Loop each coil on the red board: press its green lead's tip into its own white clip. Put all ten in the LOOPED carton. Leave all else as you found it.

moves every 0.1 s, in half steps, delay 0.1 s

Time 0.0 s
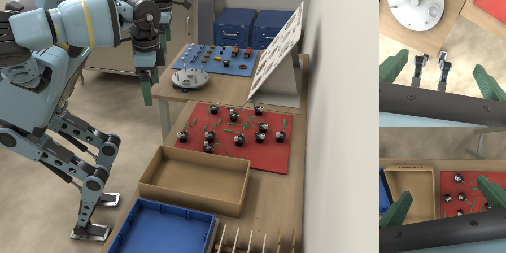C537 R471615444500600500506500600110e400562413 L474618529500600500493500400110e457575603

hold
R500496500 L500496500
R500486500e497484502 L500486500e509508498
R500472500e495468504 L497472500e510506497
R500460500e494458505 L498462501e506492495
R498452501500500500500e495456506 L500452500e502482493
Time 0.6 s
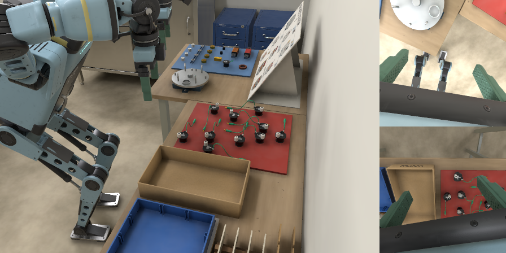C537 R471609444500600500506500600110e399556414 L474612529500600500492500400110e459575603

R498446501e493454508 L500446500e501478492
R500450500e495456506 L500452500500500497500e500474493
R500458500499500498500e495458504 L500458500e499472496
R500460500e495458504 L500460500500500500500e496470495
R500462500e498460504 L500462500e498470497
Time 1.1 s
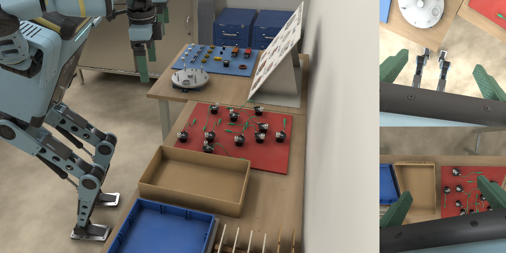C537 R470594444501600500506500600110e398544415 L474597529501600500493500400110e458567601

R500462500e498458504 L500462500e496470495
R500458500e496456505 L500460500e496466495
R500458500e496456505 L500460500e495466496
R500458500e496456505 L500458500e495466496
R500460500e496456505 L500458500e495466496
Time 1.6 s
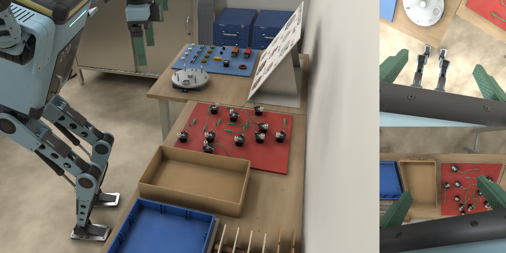C537 R470584444501600500506500600110e398532417 L474587529500600500492500400110e457558600

R500462500e497458502 L500460500e493466498
R500464500e498456504 L500464500e492466496
R502468499e499456506 L500470500e493470498
R502482499501500502500e502466503 L503484500e495480496
R502498499 L503498500501500502500e499500498
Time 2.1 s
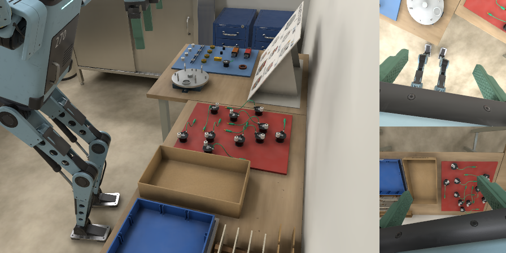C537 R470575444500600500506500600110e397521418 L474578529501600500493500400110e455550599

R502506499 L502504499e502508496
Le500502500
hold
hold
hold
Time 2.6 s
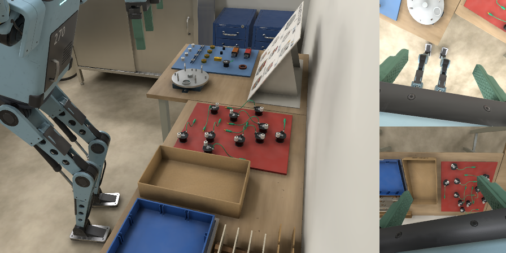C537 R470576444500600500506500600110e398521418 L474579529500600500492500400110e455551599

B501497498
B503492494
R500498497 B506487490
L501500494500500500500 B508481486
B510476483
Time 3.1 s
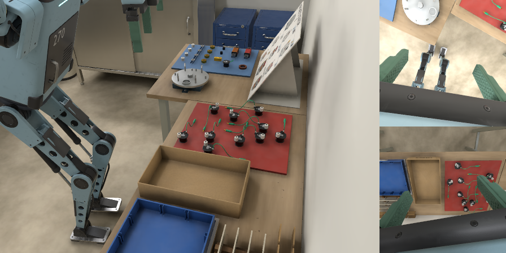C537 R470576434500600500510500600110e396521411 L476579518500600500489500401110e459551591

B511472480
L499498498 B512469477
B513466475
B514465474
B514464474
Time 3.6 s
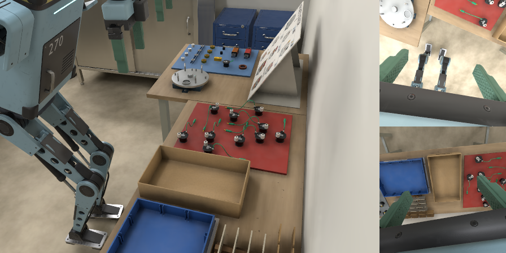C537 R466576408500600500518500598110e390521391 L479579492500600500481500402110e468551564

B514465474
B514466475
B513469477
B511472480
B509476482
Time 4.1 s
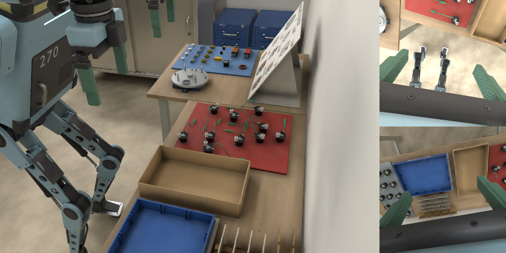C537 R458576378500600500527500596110e382521370 L480579460500600500472500404110e476551535

B508481486
B506487490
B503492494
B502496498
B508495500
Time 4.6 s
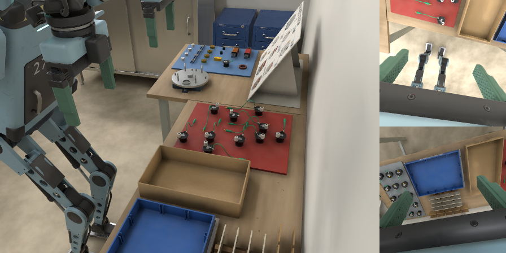C537 R456576370500600500530500595110e379521362 L480579451500600500469500405110e478551524

B519488500
B531479500
B541473500
R505506491501500502500 B546469500
B547468500
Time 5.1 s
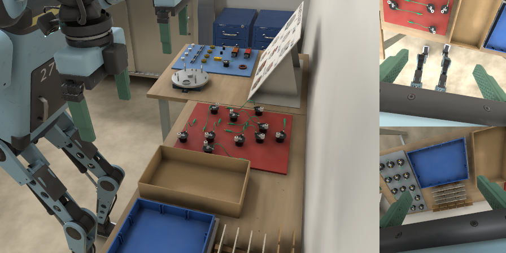C537 R469576354500600500530500595110e392521346 L493579435500600500469500405110e491551508

B545470500
B540474500
B531479500
B521486500
hold
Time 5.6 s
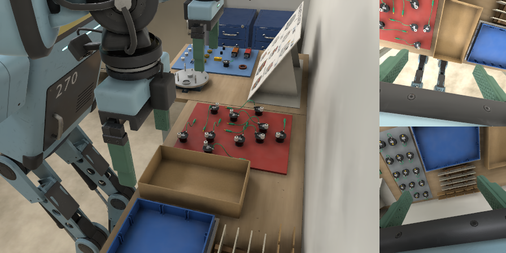C537 R485576335500600501530500595110e407521328 L508579416499600501469500405110e506551490

hold
hold
hold
hold
hold
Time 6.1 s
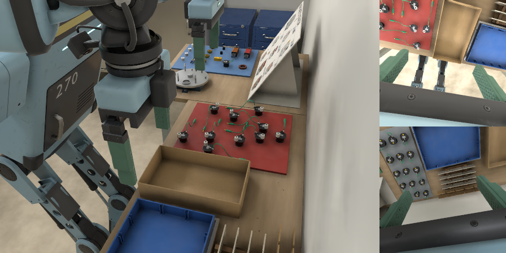C537 R484576336500600500530500595110e407521328 L508579417500600500469500405110e505551490

hold
hold
hold
hold
hold
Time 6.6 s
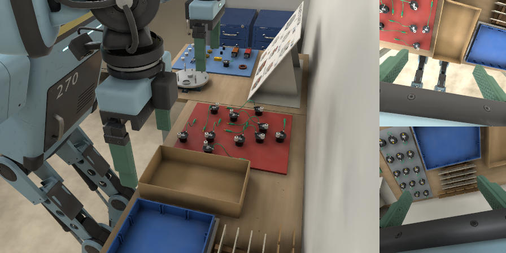C537 R484576336500600500530500595110e407521328 L507579417500600500469500405110e506551490

R499500498
R495502494502502499500
R491508485503506498500
R484514477505508496500
R480520470506510495500
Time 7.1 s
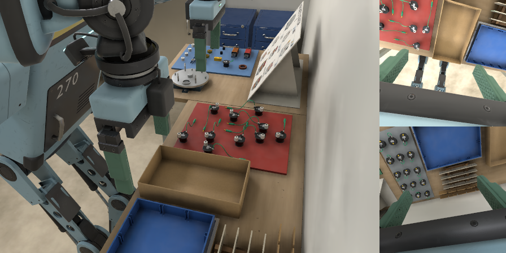C537 R481578332502600503534497594110e404523325 L508579417500600500469500405110e506551490

R474524467506512495500e464520480
R470530465509512495500e457524477
R468538464512514493500e452534471
R466548466515516491500e447544468
R464558473517516492500e446552469
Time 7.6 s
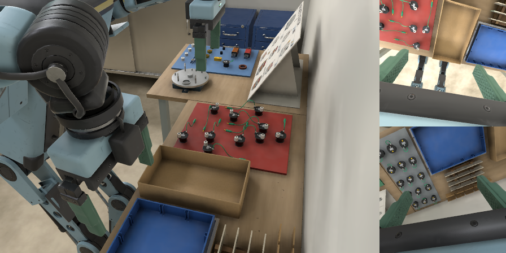C537 R473589323510599513546484587110e391531318 L507579417500600500469500405110e506551490

R464564480519516493500e447562470
R468570492522514493500e447572470
R471576505524512492500e449578474
R480578520527516489500e453582478
R499576541541530488500e460594481
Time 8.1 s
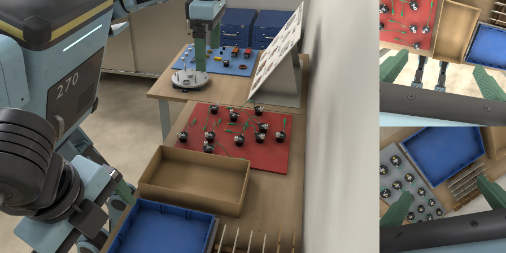C537 R465609324522591534556459572110e377551311 L507579417500600500469500405110e506551490

R522566558557546489500e466600486
R537558570565554493500e475602491
R541548577569554497500e483606498
R544536577570550502500e488606504
R545526579572546505500
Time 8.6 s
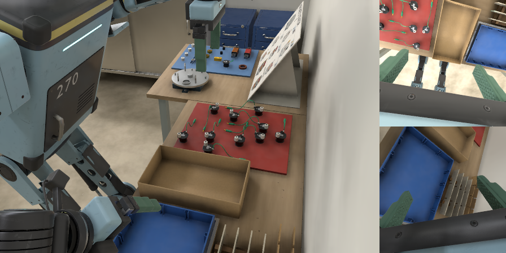C537 R474622341547562563574433510110e371579309 L508579417500600500469500405110e506551490

R547516577572542508500
R543512575570538512500
R541504572565532513500e509580521
R538500569564526514500e513574523
R534496564559520515500
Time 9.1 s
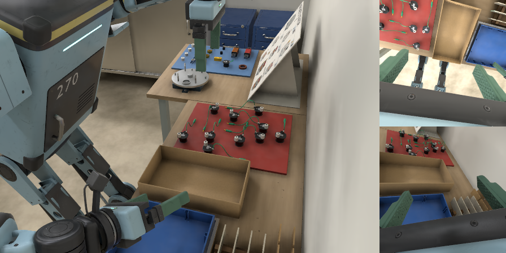C537 R487624363567520571572461443110e374604314 L507579417500600500469500405110e506551490

R530494558554516514500
R525492549547514512500
R520492543540510512500
R517492535531506511500
R511496521523504510500
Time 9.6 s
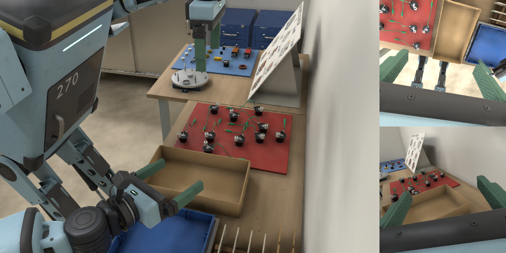C537 R493622375573502569569492428110e378618320 L507579417500600500469500405110e506551490

R506502508515504509500
R503502500506502505500
hold
hold
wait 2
L496502498497500502500
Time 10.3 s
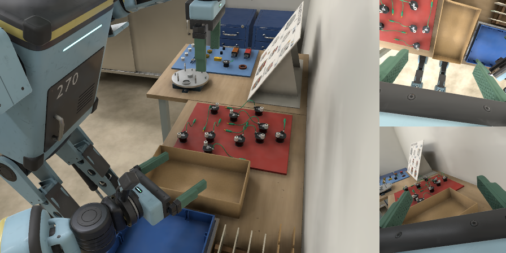C537 R494622376574500568568500426110e378619321 L507579417500600500469500405110e506551490

L490504493495502506500
L486506488493502510500e501500504
L479508483488502514500e502498509
L473506481485502519500e505506509
R500502500 L466506478481502525500e507512515
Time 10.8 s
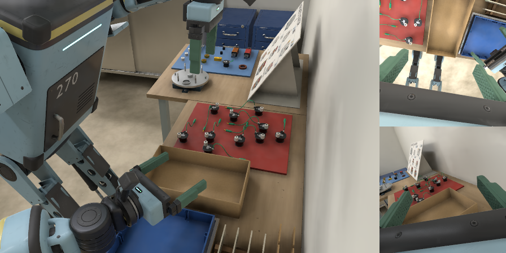C537 R494622376574500568568500426110e378618321 L502581413486598490468486406110e506552491

L460504475479500529500e507512515
L455496471476498531500e507510515
L450492468474496535500e507516519
L449486466472494542500e509520521
L449472466470492546500e508518524
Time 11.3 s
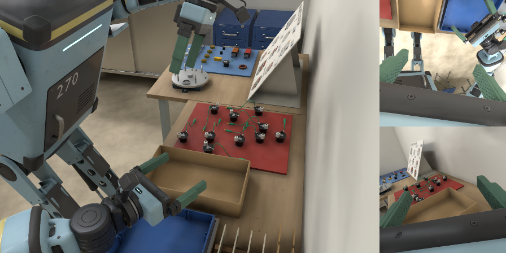C537 R494622376574500568568500426110e378619321 L490579406459586469479458412110e508555496

L454464467469488549500e508518527
L459452466470484553500e507518525
L467442467470480556500e507518525
L481436469472476559500e508526529
L497432470475472562500e506524528
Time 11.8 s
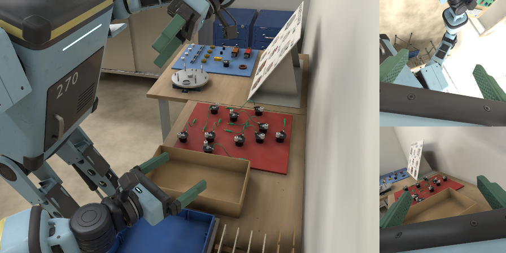C537 R494622376574500568568500426110e378619321 L480563396431539439527436428110e510561504

L516428472479468564500e505522529
L536430475482464565500e503520530
L557442479484460568500e503524533
L573452484490458569500e503528533
L590470489495456569500e501528534
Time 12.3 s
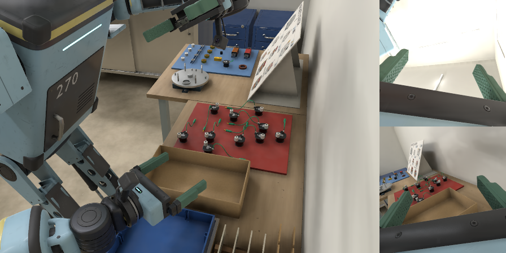C537 R494622376574500568568500426110e378619321 L491548390447494416578459453110e511567512

L602488495501454570500e500526533
L607508501507454568500e498524534
L609534507511456567500e499524531
L607554514514458565500e498520530
L600572521518458562500
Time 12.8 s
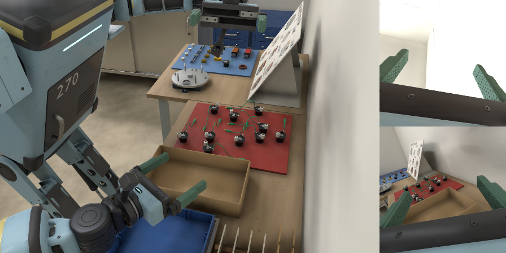C537 R494622376574500568568500426110e378619321 L520553391495483402598521492110e511573521

L586584530522460558500
L572598535527464558500e495514529
L558602539527468555500e494516528
L542608541528472552500e494516525
L529606544527476548500e494512522
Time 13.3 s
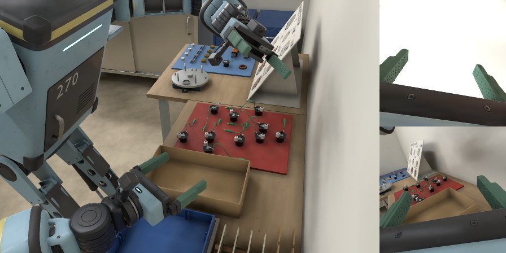C537 R494622376574500568568500426110e378619321 L539583401530518406567566534110e509577528

L515602546529478544500e494510522
L503592546528482539500e495508519
L496582544525486536500e495508516
L491572540522488531500e495506514
L488558534520490525500e496504511
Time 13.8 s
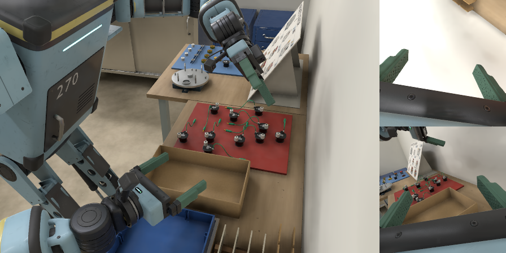C537 R494622376574500568568500426110e378619321 L539606413531550419536573559110e508580534

L488548530516494521500e497504510
L490536523512496516500e498504507
L492526516509496511500
L495510509505498506500
hold
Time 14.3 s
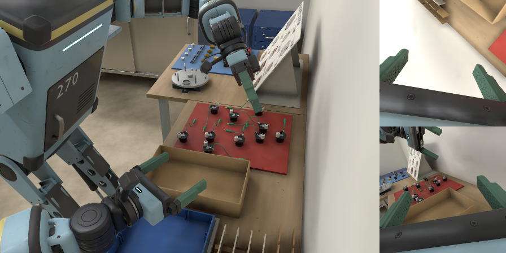C537 R494622376574500568568500426110e378619321 L537613418528560425526571566110e507581536

L500500500
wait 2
R500500500500500500460 L492508506507500502460
R500500500500500500460e498510507 L481520512516502505460
R500500500500500500460e498510507 L469530519526504508460
R500502500500500500460e497504502 L460540526533504510460
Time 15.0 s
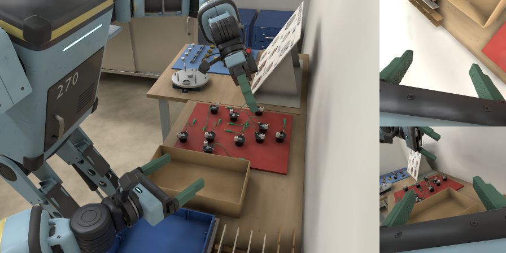C537 R494622376574500568568500426083e378620322 L534616420525567430525565572082e508579535

R500500500500502500467 L453548531540504512467
L448556535545506516500
L446556534545506516500
L444556536547506515500
L444554536547506515500
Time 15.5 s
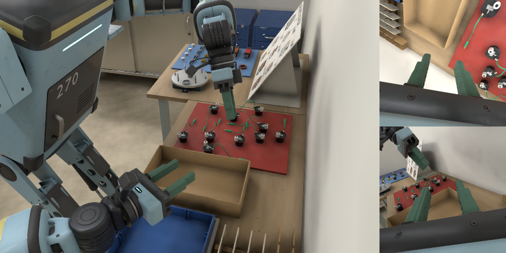C537 R494622376574500567567500426043e378620322 L519632430512593465523532592041e510575527

L448554535545506513500
L453560531541504514500e507500450
L460562526534504512500
L473554518523504507500
L486544511512502503500
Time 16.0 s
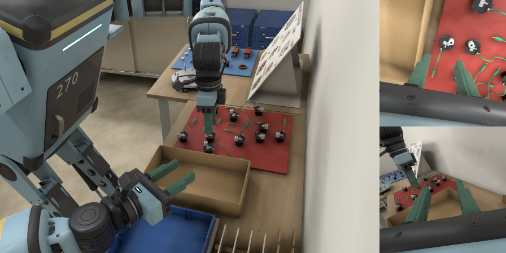C537 R494622376574500567567500426043e378620322 L508646438501600497525503597041e511577515

R500500500 L495524504
hold
hold
hold
L504510495500506503500
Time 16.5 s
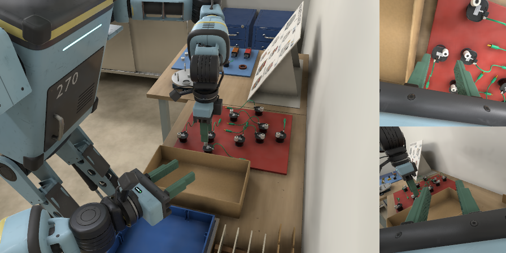C537 R494622376574500567567500426043e378620322 L507650438501600500525500597041e511579514

L505522491500512503500
L504530492500510500500
L502530496500506500500
L500530500
L501530502
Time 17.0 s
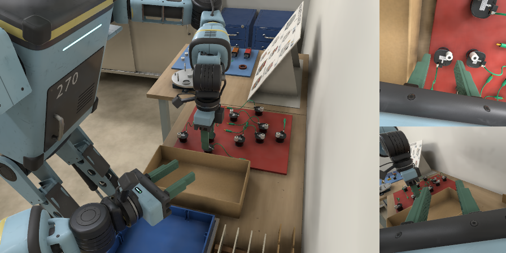C537 R494622376574500567567500426043e378620322 L508657437499600500532500595041e511583512

L500532500
L499528498500500500460
L500516500
hold
hold
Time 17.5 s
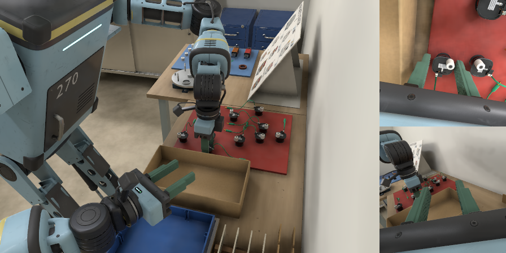C537 R494622376574500567567500426043e378620322 L508663437499600500532500595041e510586511

hold
hold
hold
hold
L500496500
L500480500
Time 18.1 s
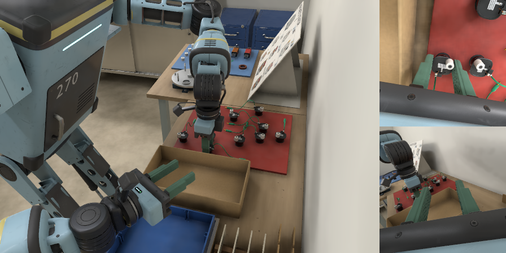C537 R494622376574500567567500426043e378620322 L508663437499600500532500595032e510586512

L500458500e505470504
L502432499
L500414497500498500500
L502412493500482500500
L503424488500460500500
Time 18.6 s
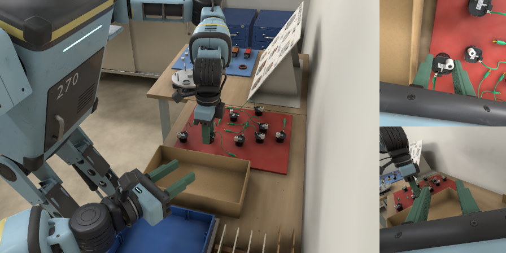C537 R494622376574500567567500426043e378620322 L508647437500600500530500595032e511576513

L506436478500438500500e501464484
L508450471500420500500e499468473
L508462468500412500500e499478473
L510470470500410500500e498484471
L508476471501410502500e498488471
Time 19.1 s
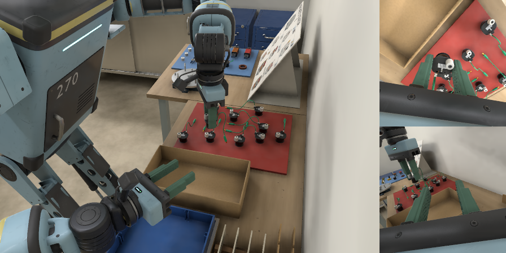C537 R494622376574500567567500426043e378620322 L510632429500600500456500590032e511569506

L510478470500410500500e498486474
L507484470500410500500e497488470
R501498502 L507480470500410500500e496488468
R508500517 L510482470500410500500e495488471
R517502538 L510484470498410501500e495490471
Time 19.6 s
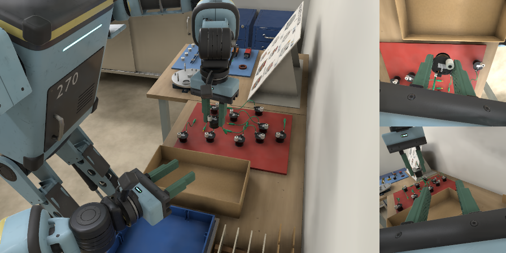C537 R494622376574500567567500426043e379620322 L512627422499600500406499534032e510566498

R529498564 L510482470499410498500e494488472
R536498583 L508482471499410498500e494488472
R538500589 L506486472500416500500e492486471
R537500587500498500500 L506486475498424501500
R531498570 L505486481500440500500
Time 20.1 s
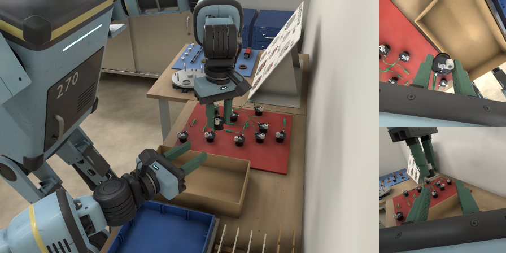C537 R503622396574500567567500426043e397621322 L514622414500600500411500454032e508562491

R521502547 L505492486500458500500
R510502523 L502496493500478500500
hold
hold
hold
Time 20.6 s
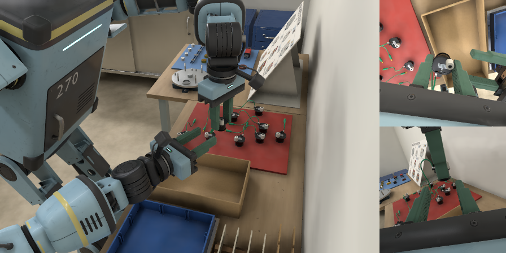C537 R507622404574500568568500426043e404619322 L515621411500600500426500432032e508562488

hold
R516496511
R530492522
R539492531
R540496532500498500500
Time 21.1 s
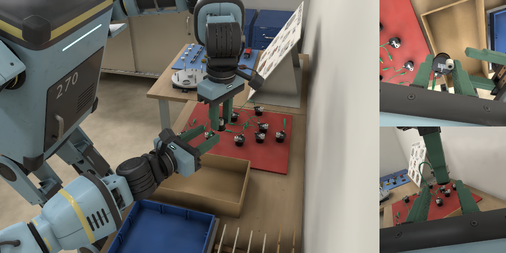C537 R512621409574500568568500426043e413617322 L515621411500600500426500432032e508562489

R532498528
R520500520
R510500510
hold
hold
